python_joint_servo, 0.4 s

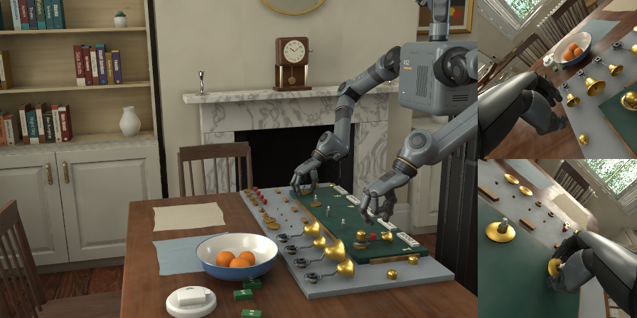R joints 28 60 -80 107 -4 -48 93, 480 -179 55, 2 1 -100, 100 6 2, 36, tips 16 22 124, 26 73 125, 6 76 124, -14 42 57. L joints -11 98 -30 111 39 -19 58, 477 476 184, 0 0 -100, -100 -3 0, 30, tips 16 -24 123, 26 -70 124, 6 -70 124, -13 -40 66. Torso joints 763. Base. Camera 1011 1602 654, -14 -96 -24, -99 15 -3
right.servo_j([0.497, 1.053, -1.405, 1.874, -0.066, -0.832, 1.625])
right.gripper.move(0.036)
right.move_thumb(0.016, 0.022, 0.124)
right.move_index(0.026, 0.073, 0.125)
right.move_middle(0.006, 0.076, 0.124)
right.move_ring(-0.014, 0.042, 0.057)
left.servo_j([-0.192, 1.707, -0.526, 1.942, 0.685, -0.331, 1.018])
left.gripper.move(0.030)
left.move_thumb(0.016, -0.024, 0.123)
left.move_index(0.026, -0.070, 0.124)
left.move_middle(0.006, -0.070, 0.124)
left.move_ring(-0.013, -0.040, 0.066)
torso.move(0.763)
base.move(0.000, 0.000, 0.000)

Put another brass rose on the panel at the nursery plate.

right.servo_j([0.494, 1.052, -1.405, 1.871, -0.072, -0.831, 1.628])
right.gripper.move(0.041)
right.move_thumb(0.016, 0.019, 0.124)
right.move_index(0.026, 0.075, 0.125)
right.move_middle(0.006, 0.077, 0.124)
right.move_ring(-0.013, 0.042, 0.057)
left.servo_j([-0.191, 1.707, -0.526, 1.942, 0.685, -0.332, 1.018])
left.gripper.move(0.051)
left.move_thumb(0.016, -0.013, 0.123)
left.move_index(0.027, -0.080, 0.124)
left.move_middle(0.006, -0.081, 0.124)
